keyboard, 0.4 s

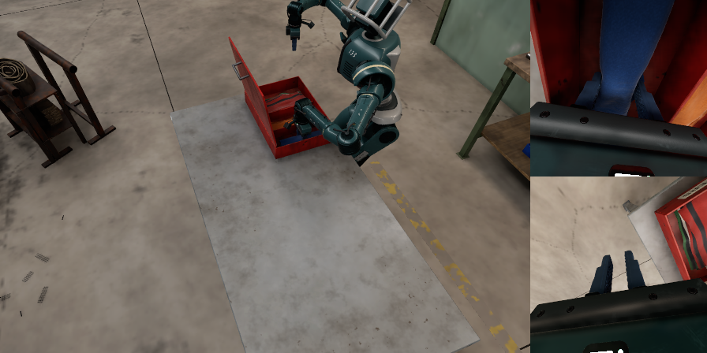R 123 1133 1784, 0 100 0, 0 0 -100, 20. L 138 1302 1265, 0 100 0, -33 0 94, 49. Base. Camera 1319, -2 78 62, 100 3 0

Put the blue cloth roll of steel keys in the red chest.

L> r7 w1 z8
